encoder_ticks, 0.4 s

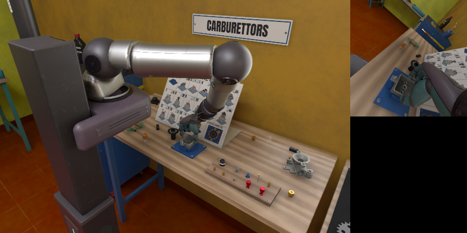R joints 67 88 48 102 -45 38 -93, 389 -49 52, -2 1 -100, 0 100 1, 33, tips 14 12 125, 15 75 125, 6 45 63, -10 43 56, -22 42 51. Torso joints 911. Base. Camera -316 -592 657, 66 58 -48, 65 -76 -2
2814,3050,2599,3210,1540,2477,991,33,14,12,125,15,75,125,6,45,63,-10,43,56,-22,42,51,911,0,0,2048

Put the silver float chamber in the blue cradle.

2811,3063,2590,3199,1536,2472,984,17,16,40,120,18,48,118,6,45,63,-10,43,56,-22,42,51,911,0,0,2048
